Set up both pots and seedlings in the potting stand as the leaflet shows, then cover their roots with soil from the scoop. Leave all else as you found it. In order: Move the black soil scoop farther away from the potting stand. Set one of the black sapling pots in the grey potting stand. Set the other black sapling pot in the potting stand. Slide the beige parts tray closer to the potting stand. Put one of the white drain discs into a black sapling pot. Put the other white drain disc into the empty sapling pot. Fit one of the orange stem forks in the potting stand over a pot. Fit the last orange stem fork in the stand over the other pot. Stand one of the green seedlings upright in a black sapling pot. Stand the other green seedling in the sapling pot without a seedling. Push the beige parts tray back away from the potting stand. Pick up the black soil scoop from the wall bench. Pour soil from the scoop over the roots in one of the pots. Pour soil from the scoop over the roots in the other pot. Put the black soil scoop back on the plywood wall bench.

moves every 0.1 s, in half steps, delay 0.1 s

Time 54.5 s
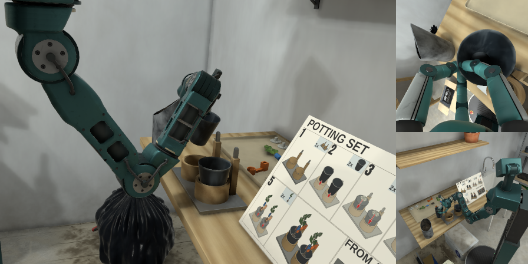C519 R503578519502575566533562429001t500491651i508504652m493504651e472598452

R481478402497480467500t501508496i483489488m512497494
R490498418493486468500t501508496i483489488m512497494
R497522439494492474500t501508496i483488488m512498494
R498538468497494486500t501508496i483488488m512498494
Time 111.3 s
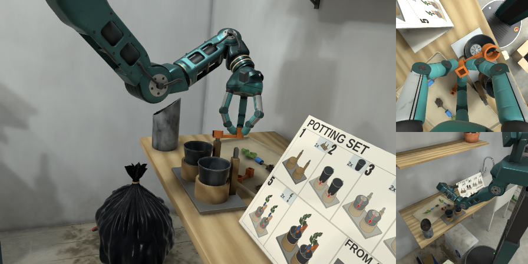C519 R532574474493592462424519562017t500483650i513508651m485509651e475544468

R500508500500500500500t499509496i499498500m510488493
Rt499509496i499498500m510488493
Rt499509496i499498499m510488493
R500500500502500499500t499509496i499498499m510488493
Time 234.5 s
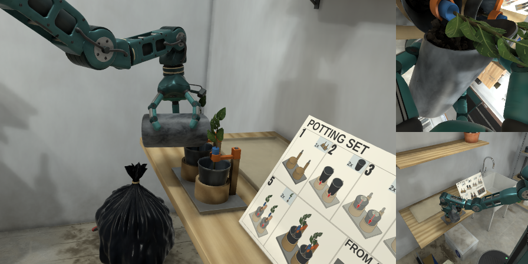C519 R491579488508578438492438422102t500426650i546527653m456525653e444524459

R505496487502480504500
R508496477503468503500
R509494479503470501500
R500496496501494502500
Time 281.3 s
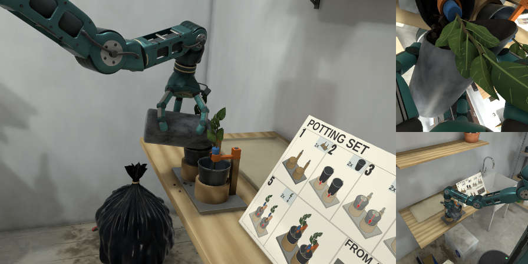C519 R495578485500588453519454413102t500426650i547527653m456525653e451526451

hold
hold
hold
hold
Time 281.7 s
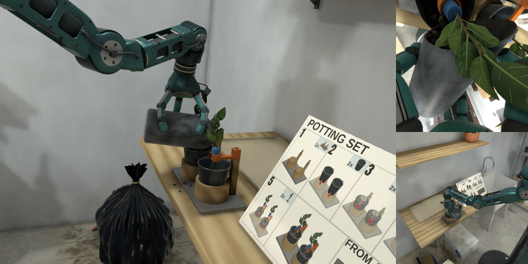C519 R495578485500588453519454413102t500426650i547527653m456525653e451526451

hold
hold
hold
hold
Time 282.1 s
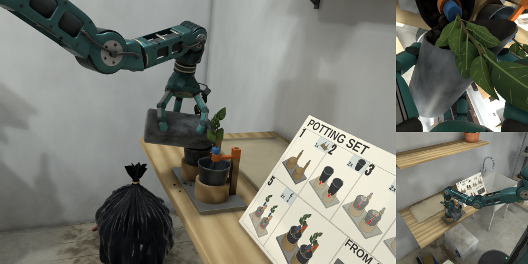C519 R495578485500588453519454413102t500426650i547527653m456525653e451526451

hold
hold
hold
hold
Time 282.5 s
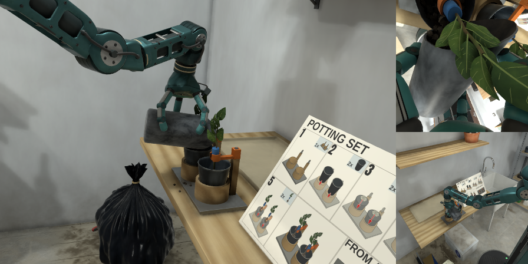C519 R495578485500588453519454413102t500426650i547527653m456525653e451526451

hold
hold
hold
hold
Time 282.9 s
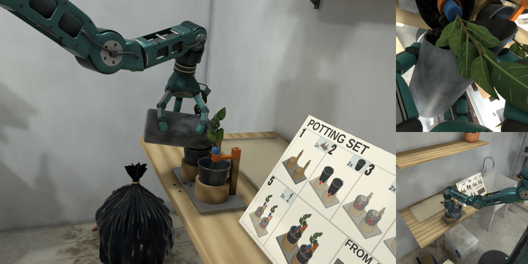C519 R495578485500588453519454413102t500426650i547527653m456525653e451526451

hold
hold
hold
hold
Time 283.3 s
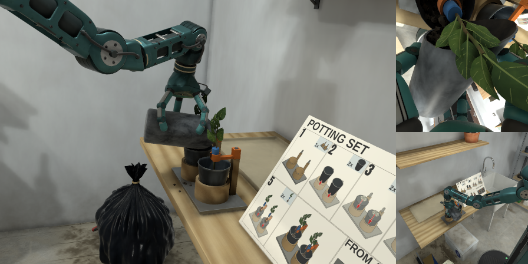C519 R495578485500588453519454413102t500426650i547527653m456525653e451526451

hold
hold
hold
hold
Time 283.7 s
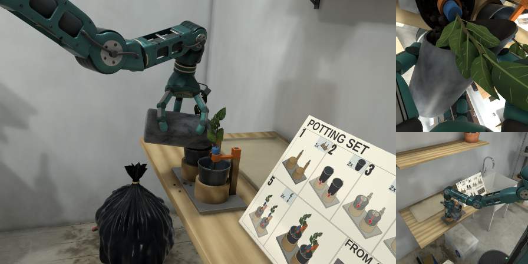C519 R495578485500588453519454413102t500426650i547527653m456525653e451526451

hold
hold
hold
hold
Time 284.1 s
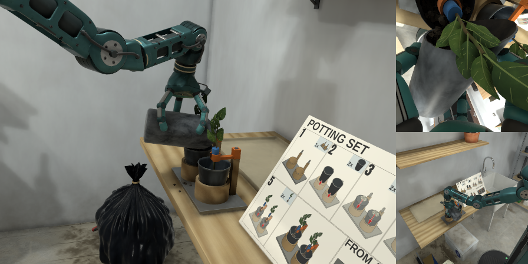C519 R495578485500588453519454413102t500426650i547527653m456525653e451526451

hold
hold
hold
hold
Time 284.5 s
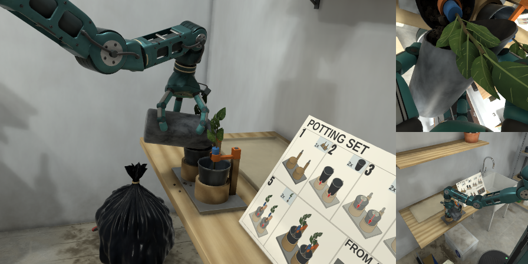C519 R495578485500588453519454413102t500426650i547527653m456525653e451526451

hold
hold
hold
hold
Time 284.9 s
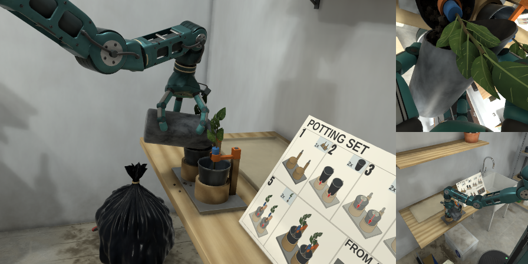C519 R495578485500588453519454413102t500426650i547527653m456525653e451526451

hold
hold
hold
hold
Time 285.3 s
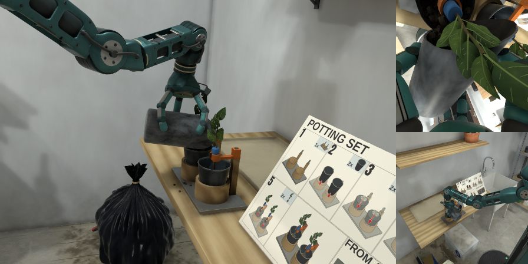C519 R495578485500588453519454413102t500426650i547527653m456525653e451526451

hold
hold
hold
hold
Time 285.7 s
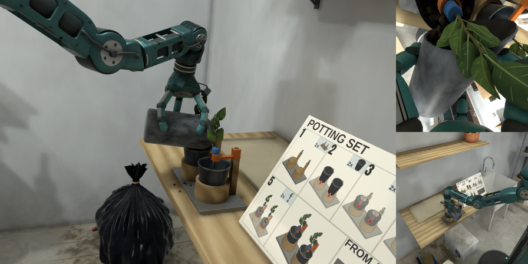C519 R495578485500588453519454413102t500426650i547527653m456525653e451526451

hold
hold
hold
hold
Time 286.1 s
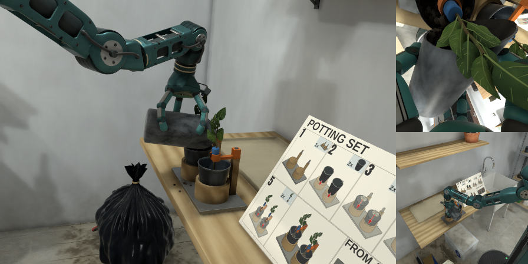C519 R495578485500588453519454413102t500426650i547527653m456525653e451526451

hold
hold
hold
hold
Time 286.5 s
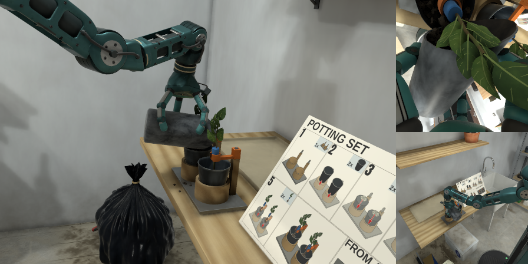C519 R495578485500588453519454413102t500426650i547527653m456525653e451526451

hold
hold
hold
hold
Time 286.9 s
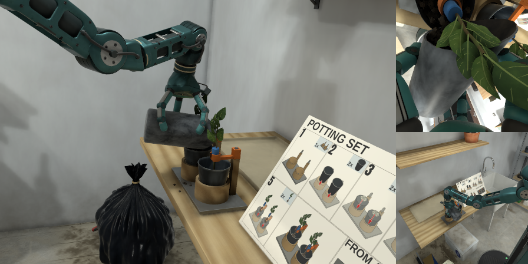C519 R495578485500588453519454413102t500426650i547527653m456525653e451526451

hold
hold
hold
hold
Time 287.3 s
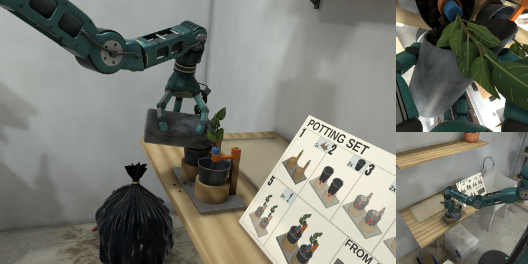C519 R495578485500588453519454413102t500426650i547527653m456525653e451526451

hold
hold
hold
R497498499501500497500
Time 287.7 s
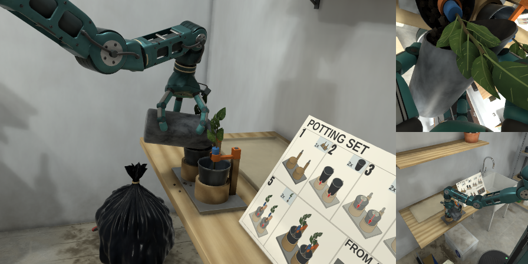C519 R495578485500588453519454413102t500426650i547527653m456525653e451526451

R497498499500500496500
R495500498502500495500
R493500499503500492500
R491502499502500488500
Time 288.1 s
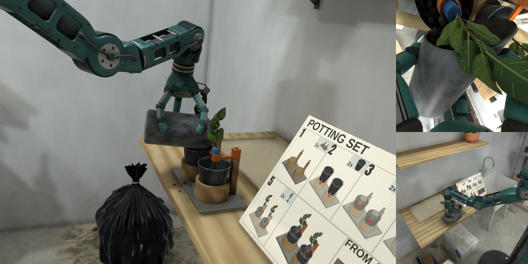C519 R494578485503589454518454413102t500426650i547527653m456525653e449528451

R491500499501500487500
R490502497503498486500
R493502494504490483500
R496504491503484481500
